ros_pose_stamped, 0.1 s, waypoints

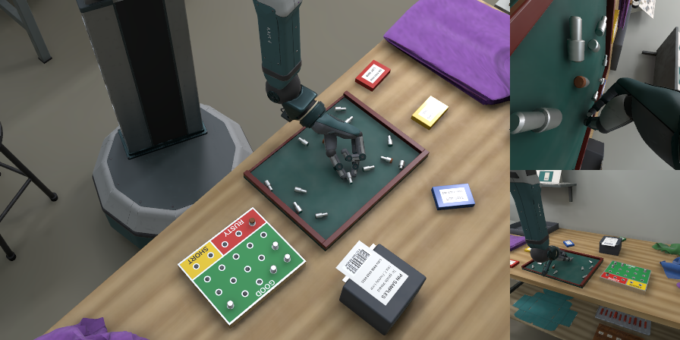R 590 297 23, 80 -15 -58, 21 98 4, 1, tips 15 34 125, 16 57 126, 6 43 73. Camera 1164 -145 1133, -50 19 -84, 38 93 -1
pose: {position: {x: 0.5896, y: 0.2965, z: 0.0228}, orientation: {x: 0.102, y: 0.884, z: -0.032, w: 0.455}}
gripper: {position: 0.0007}
thumb: {thumb_x: 0.0147, thumb_y: 0.0343, thumb_z: 0.1246}
index: {index_x: 0.0159, index_y: 0.0567, index_z: 0.1261}
middle: {middle_x: 0.0063, middle_y: 0.0434, middle_z: 0.0730}

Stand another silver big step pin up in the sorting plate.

pose: {position: {x: 0.5926, y: 0.2981, z: 0.0583}, orientation: {x: 0.210, y: 0.907, z: 0.014, w: 0.365}}
gripper: {position: 0.0004}
thumb: {thumb_x: 0.0157, thumb_y: 0.0402, thumb_z: 0.1227}
index: {index_x: 0.0171, index_y: 0.0511, index_z: 0.1239}
middle: {middle_x: 0.0063, middle_y: 0.0434, middle_z: 0.0700}
